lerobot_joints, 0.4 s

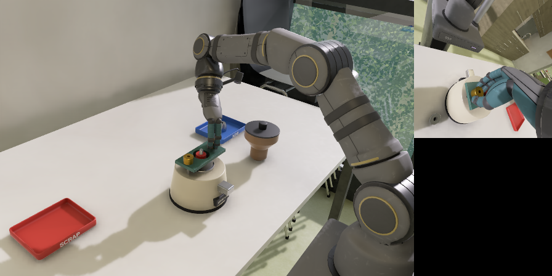R joints 15 42 1 65 20 104 -144, 472 -52 875, 0 0 -100, -65 76 0, 20, tips 14 24 104, 21 57 106, 6 56 106. Torso joints 421. Base. Camera 27 594 1334, 50 -71 -50, -79 -61 6
{"j1.pos": 15.2, "j2.pos": 41.5, "j3.pos": 1.4, "j4.pos": 64.6, "j5.pos": 20.5, "j6.pos": 104.4, "j7.pos": -144.5, "grip.pos": 25, "thumb_x.pos": 14.5, "thumb_y.pos": 23.6, "thumb_z.pos": 104.2, "index_x.pos": 20.9, "index_y.pos": 56.6, "index_z.pos": 106.0, "middle_x.pos": 5.5, "middle_y.pos": 56.2, "middle_z.pos": 105.7, "t1.pos": 421.5, "forward.pos": 0.0, "left.pos": 0.0, "turn_left.pos": 0.0}

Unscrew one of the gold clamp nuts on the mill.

{"j1.pos": 16.4, "j2.pos": 23.2, "j3.pos": -6.6, "j4.pos": 93.1, "j5.pos": 40.9, "j6.pos": 74.4, "j7.pos": -112.7, "grip.pos": 38, "thumb_x.pos": 13.5, "thumb_y.pos": 17.6, "thumb_z.pos": 104.2, "index_x.pos": 19.9, "index_y.pos": 61.6, "index_z.pos": 105.0, "middle_x.pos": 5.5, "middle_y.pos": 61.2, "middle_z.pos": 104.7, "t1.pos": 422.0, "forward.pos": -0.1, "left.pos": 0.0, "turn_left.pos": 0.0}
